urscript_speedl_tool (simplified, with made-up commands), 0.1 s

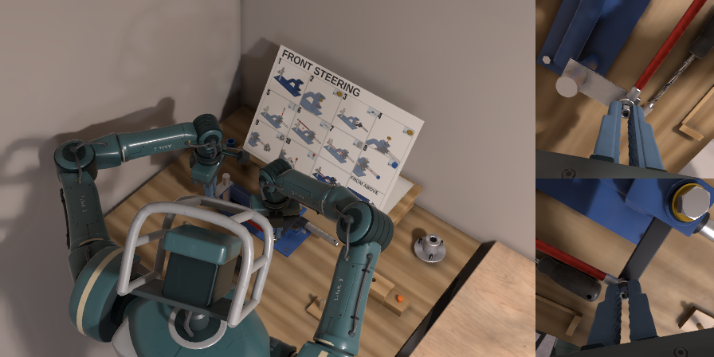R 48 1416 1050, 1 100 0, 100 -1 6, 9. L -109 1413 1177, 0 100 0, -34 -1 -94, 9. Base. Camera 1533, 2 76 65, 100 -2 0

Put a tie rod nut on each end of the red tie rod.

right: speedl(in_tool([0.000, 0.000, 0.000, 0.00, 0.01, 2.17]), a=5)
right: rq_move(255)
left: speedl(in_tool([0.002, -0.007, 0.000, 0.03, 0.03, 2.21]), a=5)
left: rq_move(255)
set_base([0.000, 0.000, 0.00])
